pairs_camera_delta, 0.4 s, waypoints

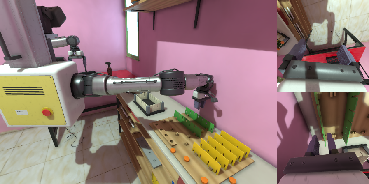R 385 89 826, 1 91 42, -91 18 -38, 26. L -468 -214 1013, 1 91 41, -100 1 0, 94. Base. Camera 557, -1 -91 -41

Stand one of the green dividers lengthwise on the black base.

R: position x=+7 y=+40 z=+10 rotation rx=-0.1 ry=+0.5 rz=+0.0 | L: position x=+0 y=+0 z=+0
